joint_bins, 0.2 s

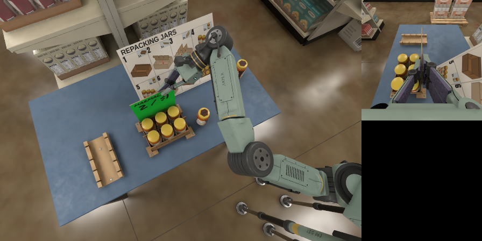R joints -34 113 86 74 124 112 -93, 876 124 237, 31 75 -58, 92 -38 0, 2. Torso joints 592. Base. Camera 624 330 823, 21 -25 -94, -76 -65 0

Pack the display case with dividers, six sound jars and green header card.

127 126 129 132 129 127 125 0 128 128 128 128
